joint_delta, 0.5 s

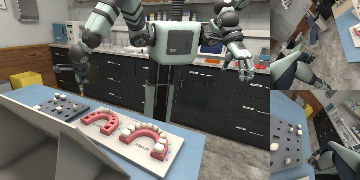R joints 137 18 -41 110 18 -51 120, 239 -511 115, 0 0 -100, -100 -7 1, 2, tips 13 30 104, 13 50 105, 5 38 53, -8 36 47. L joints 145 10 55 117 54 -2 12, 472 46 230, 0 0 -100, -100 0 0, 81, tips 13 10 103, 18 -89 104, 3 -89 105, -11 -90 102. Torso joints 756. Base. Camera 933 -408 395, -90 19 -39, 20 98 2

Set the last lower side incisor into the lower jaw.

R495398547580489611408498t502514495i502487495m500500500r500500500 B500500500
